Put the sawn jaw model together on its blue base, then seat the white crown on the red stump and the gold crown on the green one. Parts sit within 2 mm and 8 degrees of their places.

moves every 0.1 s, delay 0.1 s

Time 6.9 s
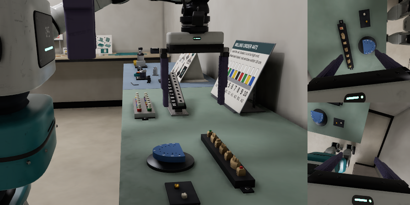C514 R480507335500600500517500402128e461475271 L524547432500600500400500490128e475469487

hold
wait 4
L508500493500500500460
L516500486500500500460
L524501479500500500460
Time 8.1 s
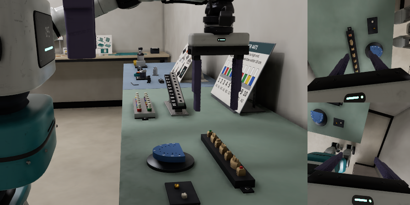C514 R480507335500600500517500402128e461475271 L538548420499600500400499490067e483475471

L520533484
R500500500 L511535492
L504535498
L501529500
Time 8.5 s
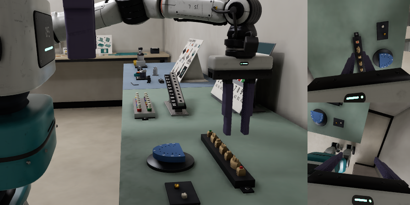C514 R480507335500600500517500402128e461475271 L547561413499600500400499490030e488486459

L501521500
L500512500
L500506500
hold
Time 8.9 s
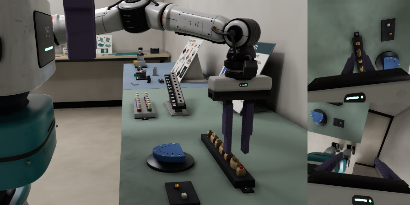C514 R480507335500600500517500402128e461475271 L547571413500600500400500490030e489490459

L500500500
hold
hold
hold
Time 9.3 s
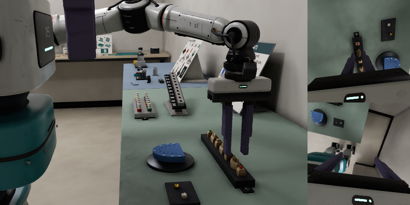C514 R480507335500600500517500402128e461475271 L547572413500600500400500490030e489491460

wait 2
L500505501
L500511501e501502498
L500514500
L500514499
